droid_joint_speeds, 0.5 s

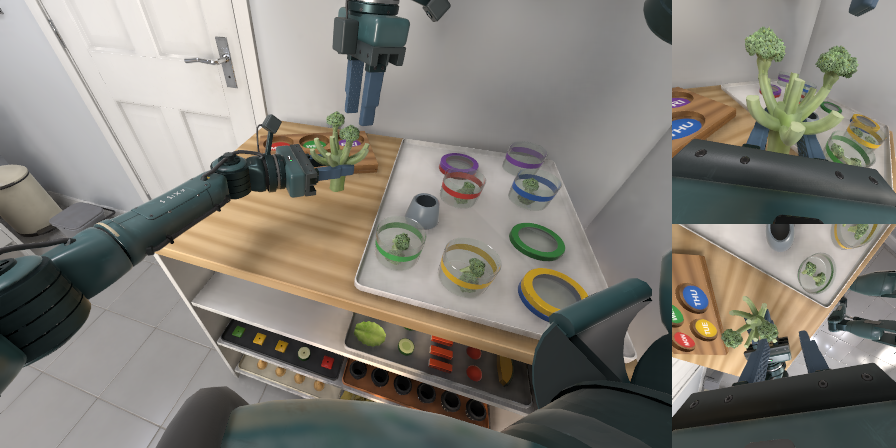R joints 129 39 -115 81 -57 93 127, 498 -222 1092, -1 9 -100, -100 -2 1, 42. L joints 73 -2 -82 47 -21 41 -91, 556 -222 965, 0 -99 -10, -100 0 0, 33. Torso joints 331. Base. Head -21 43. Camera 106 -30 1264, 68 -27 -68, -37 -93 0

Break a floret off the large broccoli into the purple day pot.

[0.00, 0.00, 0.00, 0.00, 0.00, 0.00, 0.00, 0.62, 0.00, 0.01, 0.00, 0.01, 0.00, 0.00, 0.00, 0.82, 0.000, 0.008, -0.006, 0.000, 0.00, 0.00]
